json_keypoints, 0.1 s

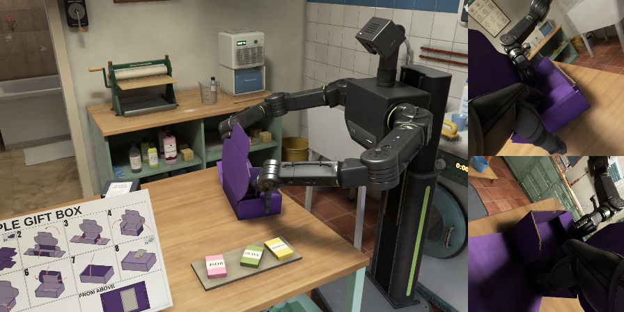R 579 -113 39, 24 6 -97, -24 97 0, 0, tips 13 31 104, 18 41 105, 4 41 104, -10 39 102, -22 38 91. L 551 126 63, 1 -13 -99, -6 99 -13, 80, tips 13 4 104, 18 -88 104, 3 -89 105, -10 -87 102, -24 -86 87. Base. Camera 922 1257 765, -22 -89 -41, -97 25 -3
{"right": {"points": [549.8, -120.1, 154.9, 581.6, -122.6, 38.8, 576.7, -103.2, 38.7], "thumb": [13.1, 31.4, 103.8], "index": [17.6, 40.7, 105.1], "middle": [3.5, 41.2, 104.2], "ring": [-9.9, 39.5, 101.9], "little": [-22.5, 38.5, 91.5]}, "left": {"points": [549.8, 141.2, 182.5, 547.9, 175.6, 57.1, 554.1, 76.4, 69.9], "thumb": [12.6, 4.4, 104.3], "index": [17.7, -87.7, 104.4], "middle": [3.1, -89.1, 104.8], "ring": [-10.2, -86.7, 102.1], "little": [-23.8, -86.0, 86.8]}, "base": [0.0, 0.0, 0.000]}

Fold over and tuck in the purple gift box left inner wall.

{"right": {"points": [551.0, -120.0, 151.4, 582.2, -122.6, 35.1, 577.3, -103.2, 35.1], "thumb": [15.4, 66.4, 83.8], "index": [13.7, 11.1, 85.2], "middle": [3.7, 39.1, 102.9], "ring": [-9.5, 37.8, 100.6], "little": [-22.4, 38.4, 91.4]}, "left": {"points": [553.5, 133.2, 179.0, 551.4, 167.8, 54.5, 556.1, 72.7, 64.8], "thumb": [12.6, -0.8, 104.2], "index": [17.3, -89.4, 104.4], "middle": [2.9, -88.3, 104.9], "ring": [-10.3, -82.0, 102.0], "little": [-23.4, -83.7, 88.0]}, "base": [0.1, 0.2, 0.000]}
